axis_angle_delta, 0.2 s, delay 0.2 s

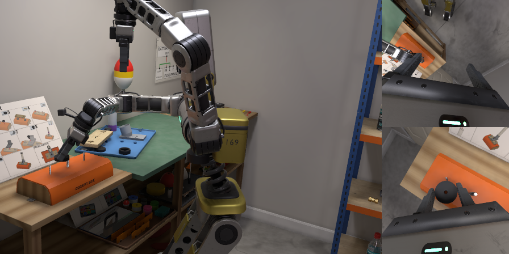R 536 -28 149, 54 8 -84, 16 -99 0, 53. L 308 148 514, 0 0 -100, 0 100 0, 110. Base. Camera 241 1430 696, -11 -95 -28, -99 10 7

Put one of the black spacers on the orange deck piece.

right position: 0.4 0.1 -1.2; rotation: 0.12 -0.06 0.99 1.8; gripper: 4.3
left position: 0.0 0.0 0.0
base: 0.0 0.0 0.0
